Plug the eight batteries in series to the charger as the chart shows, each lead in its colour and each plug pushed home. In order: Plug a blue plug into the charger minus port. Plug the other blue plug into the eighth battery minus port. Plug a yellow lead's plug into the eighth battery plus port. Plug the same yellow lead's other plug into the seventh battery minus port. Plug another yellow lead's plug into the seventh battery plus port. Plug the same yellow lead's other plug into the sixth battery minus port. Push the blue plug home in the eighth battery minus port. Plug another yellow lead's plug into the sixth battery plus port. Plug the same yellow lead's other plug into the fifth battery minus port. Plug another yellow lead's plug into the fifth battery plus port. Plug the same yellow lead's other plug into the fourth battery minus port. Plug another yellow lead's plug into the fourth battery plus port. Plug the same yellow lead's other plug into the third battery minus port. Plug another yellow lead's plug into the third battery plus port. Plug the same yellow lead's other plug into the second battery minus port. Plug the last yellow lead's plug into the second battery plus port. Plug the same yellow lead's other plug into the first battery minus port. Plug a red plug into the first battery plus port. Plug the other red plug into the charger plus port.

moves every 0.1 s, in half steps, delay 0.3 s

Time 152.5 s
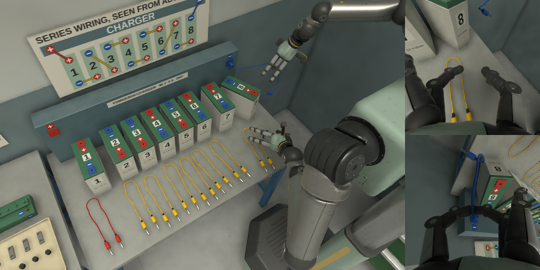C555 R582727507463592510462495408000t500492629i523584643m500503630r477578645e681644488 L584765441491553585600506506034t500526645i523398629m500475646r477398629e575726304

hold
hold
hold
hold
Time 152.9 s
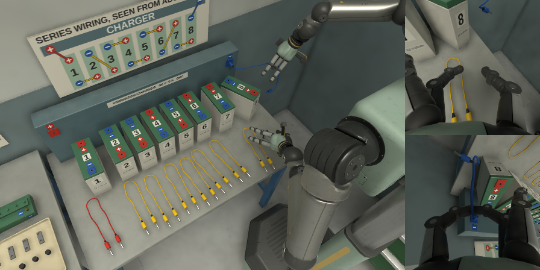C555 R582727507463592510462495408000t500492629i523584643m500503630r477578645e681644488 L584765441491553585600506506034t500526645i523398629m500475646r477398629e575726304

hold
hold
hold
hold
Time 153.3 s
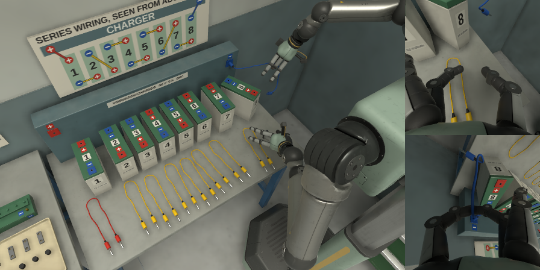C555 R582727507463592510462495408000t500492629i523584643m500503630r477578645e681644488 L584765441491553585600506506034t500526645i523398629m500475646r477398629e575726304

hold
hold
hold
hold
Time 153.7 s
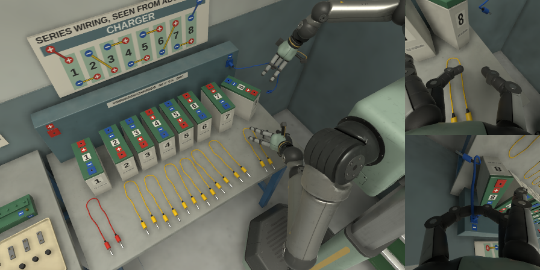C555 R582727507463592510462495408000t500492629i523584643m500503630r477578645e681644488 L584765441491553585600506506034t500526645i523398629m500475646r477398629e575726304

hold
hold
hold
hold
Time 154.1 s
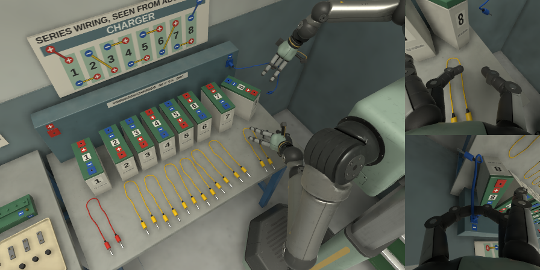C555 R582727507463592510462495408000t500492629i523584643m500503630r477578645e681644488 L584765441491553585600506506034t500526645i523398629m500475646r477398629e575726304

hold
hold
hold
hold
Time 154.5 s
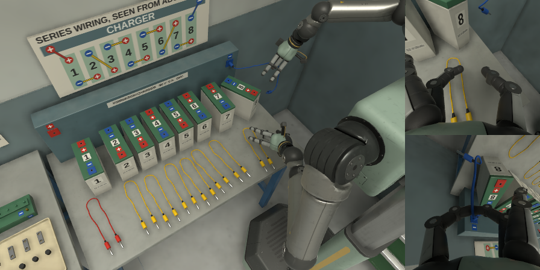C555 R582727507463592510462495408000t500492629i523584643m500503630r477578645e681644488 L584765441491553585600506506034t500526645i523398629m500475646r477398629e575726304

hold
hold
hold
hold
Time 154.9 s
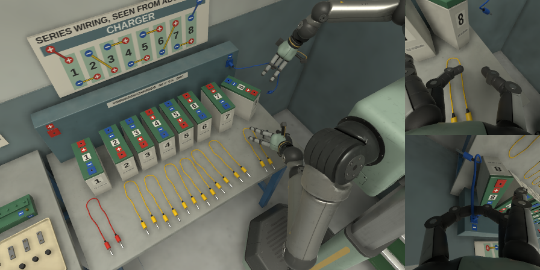C555 R582727507463592510462495408000t500492629i523584643m500503630r477578645e681644488 L584765441491553585600506506034t500526645i523398629m500475646r477398629e575726304

hold
hold
hold
hold
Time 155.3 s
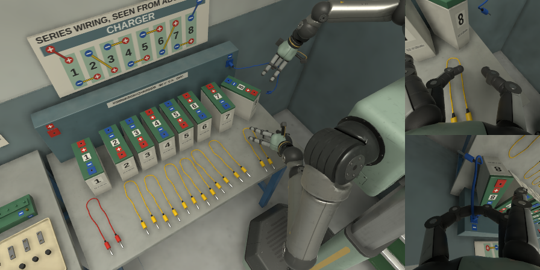C555 R582727507463592510462495408000t500492629i523584643m500503630r477578645e681644488 L584765441491553585600506506034t500526645i523398629m500475646r477398629e575726304

hold
hold
hold
hold
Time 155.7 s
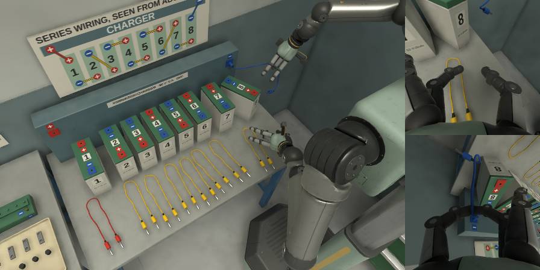C555 R582727507463592510462495408000t500492629i523584643m500503630r477578645e681644488 L584765441491553585600506506034t500526645i523398629m500475646r477398629e575726304

hold
hold
hold
hold
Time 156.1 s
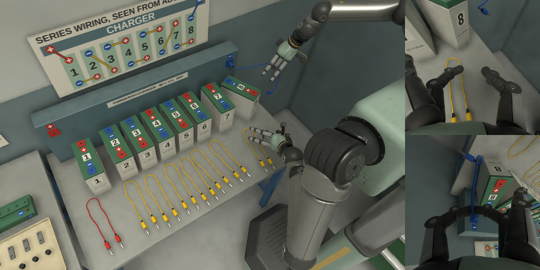C555 R582727507463592510462495408000t500492629i523584643m500503630r477578645e681644488 L584765441491553585600506506034t500526645i523398629m500475646r477398629e575726304

hold
hold
hold
hold
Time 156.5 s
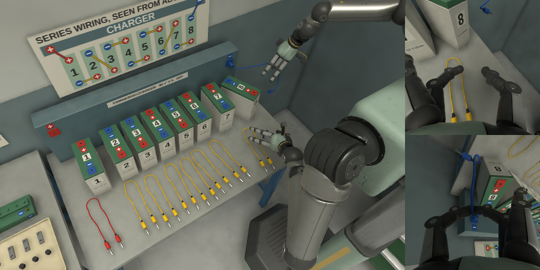C555 R582727507463592510462495408000t500492629i523584643m500503630r477578645e681644488 L584765441491553585600506506034t500526645i523398629m500475646r477398629e575726304

hold
hold
hold
hold
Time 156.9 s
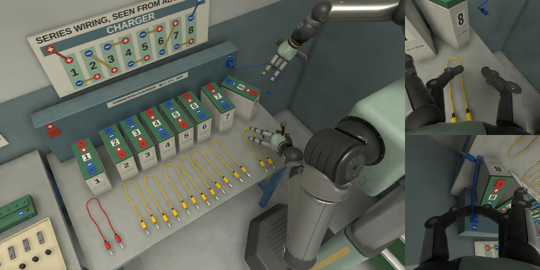C555 R582727507463592510462495408000t500492629i523584643m500503630r477578645e681644488 L584765441491553585600506506034t500526645i523398629m500475646r477398629e575726304

hold
hold
hold
hold
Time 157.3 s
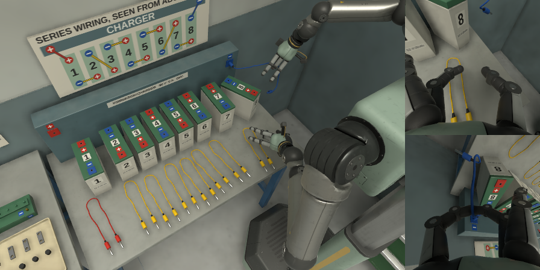C555 R582727507463592510462495408000t500492629i523584643m500503630r477578645e681644488 L584765441491553585600506506034t500526645i523398629m500475646r477398629e575726304

hold
hold
hold
hold
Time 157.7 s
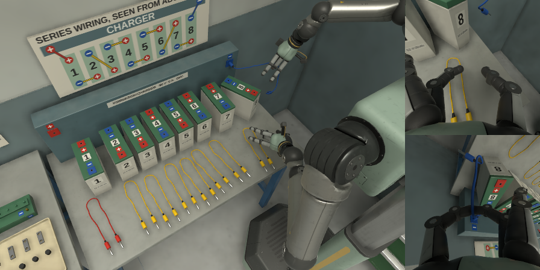C555 R582727507463592510462495408000t500492629i523584643m500503630r477578645e681644488 L584765441491553585600506506034t500526645i523398629m500475646r477398629e575726304

hold
hold
R509502481497504497500 L481496485499506501500t500499500
R517508464496508496500 L461494472499514501500t500498500m500502500
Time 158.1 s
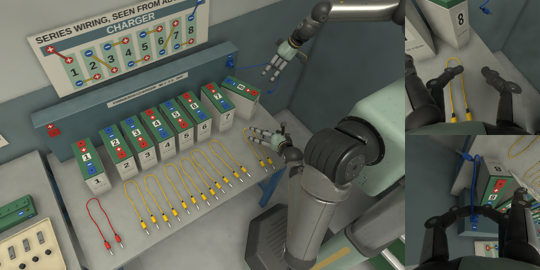C555 R582727507463592510462495408000t500492629i523584643m500503630r477578645e681644488 L584765441491553585600506506034t500526645i523398629m500475646r477398629e575726304

R521510454494510495500 L440492458497522500500t500495498i500502502m500507498r500503502
R519508453494510495500 L430490455499526499500t500499500i500499500m500501500r500499500
R519510453493510496500 L423490451499528499500
R521512454493510496500 L425492452499528499500m500498501
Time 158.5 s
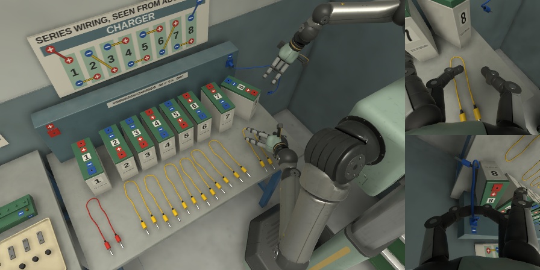C555 R585728502465593510458493409000t500492629i523584643m500503630r477578645e681644488 L579764438497553584600507500032t500525645i523398629m500476646r477398629e568724301

R521516454494512495500 L425490452500528500500
R519518455494512495500 L426490451500528500500e395410490
R512520457493510496500 L426492451500528500500
R508522459494510495500e483504501 L425492452500528500500
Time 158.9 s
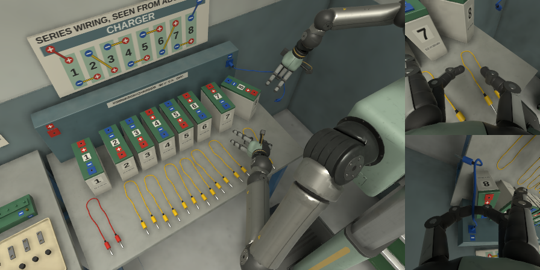C555 R589731492469595508451491414000t500492629i523584643m500503630r477578645e683646488 L562763428513554583598506480030t500525645i523398630m500477646r477397629e541710294

R506526462494510495500 L427492455501526499500
R503528465494510495500 L430490457501526499500
R503530465494510495500 L443490464503522500500
R500530467496510496500 L459492473503514500500
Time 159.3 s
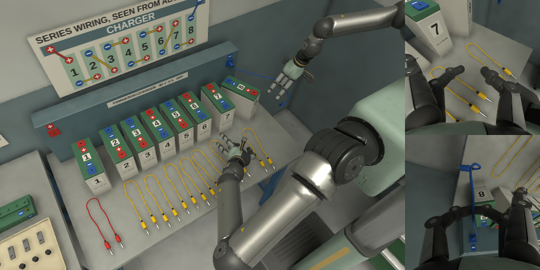C555 R591736483473596506443489418000t500492629i523584643m500503630r477578645e681648488 L546761417530554579592507461030t500525645i523399630m500477646r477397629e522691292

R499530466496510496500 L481498485500508500500
R499530466496510496500 L497498494
R500530467496510496500 L503498500500500500500
R502532466494510495500
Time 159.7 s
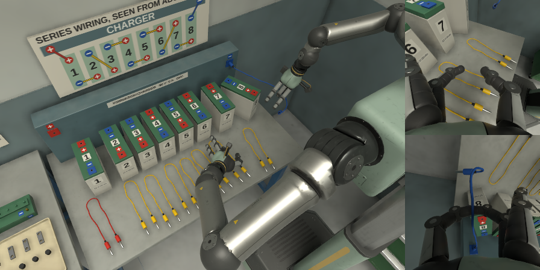C555 R590743476478597503437488423000t500492629i523584643m500503630r477578645e676651488 L535760410541553575586507449030t500525645i523399630m500477646r477397629e514679293

R499530466494510495500
R499530466496508496500
R499528469497508497500
R500524473497508497500
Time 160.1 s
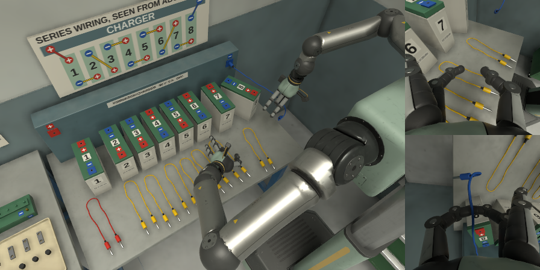C555 R590750469482598501431488429000t500492629i523584643m500503630r477578645e671656487 L534760410541553574585506448030t500525645i523399630m500477646r477397629e514679293

R501514484
R503504494499502499500
hold
hold
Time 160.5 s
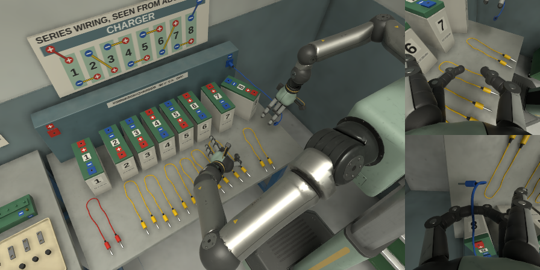C555 R589756463485599499426488434000t500492629i523584643m500503630r477578645e666660486 L534760410541553574585506448030t500525645i523399630m500477646r477397629e514679293

R501498499501500501500
hold
hold
L504498498
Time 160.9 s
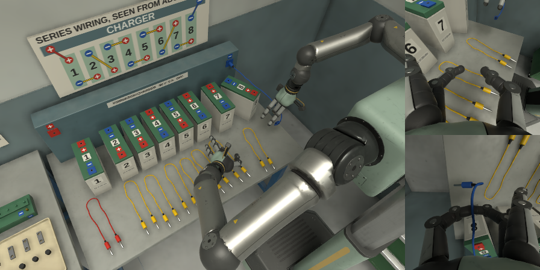C555 R589756463485599499426488434000t500492629i523584643m500503630r477578645e665661486 L534760410541553574585506448030t500525645i523399630m500477646r477397629e514679293

hold
hold
hold
hold
